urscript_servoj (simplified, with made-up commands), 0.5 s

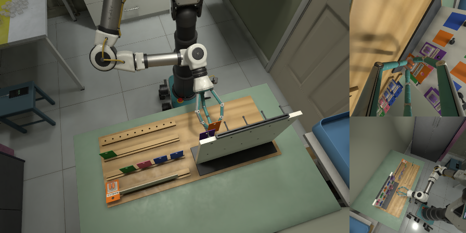R joints 39 30 -96 116 -19 -81 91, 511 25 84, 79 12 -59, 59 10 80, 26, tips 0 -9 200, 22 12 200, -22 12 201. Torso joints 456. Base. Camera 851 -149 889, -44 3 -90, 13 99 -4
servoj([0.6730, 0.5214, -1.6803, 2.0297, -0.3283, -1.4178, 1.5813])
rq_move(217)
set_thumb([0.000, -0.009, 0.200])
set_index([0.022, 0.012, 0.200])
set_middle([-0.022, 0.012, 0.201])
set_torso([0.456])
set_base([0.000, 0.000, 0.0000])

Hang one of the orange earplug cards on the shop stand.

servoj([0.6675, 0.2092, -1.6992, 1.8221, -0.3337, -1.5170, 1.5837])
rq_move(238)
set_index([0.019, 0.011, 0.200])
set_middle([-0.019, 0.011, 0.200])
set_base([0.000, 0.000, 0.0001])
